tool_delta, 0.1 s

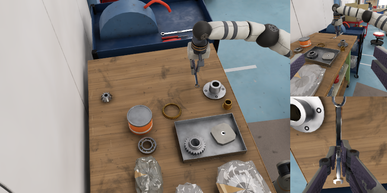R 167 905 836, -1 99 11, -100 0 0, 9. L 484 758 310, -51 12 85, 86 4 51, 120. Camera 1840, -5 79 61, 100 6 0

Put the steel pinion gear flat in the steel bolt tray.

R511486490502500518491 L500500500
